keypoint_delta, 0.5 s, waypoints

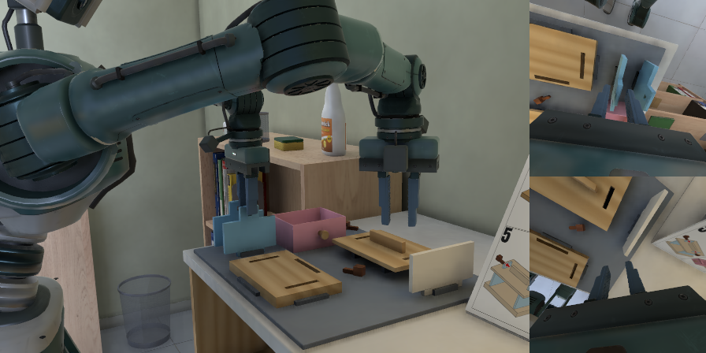R 197 208 757, 1 100 0, 93 -1 -38, 28. L -42 239 988, 0 100 0, -44 0 90, 28. Base. Camera 347, -1 18 98, 100 4 0

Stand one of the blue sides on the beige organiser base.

R500500500 L501525500499500501499499501
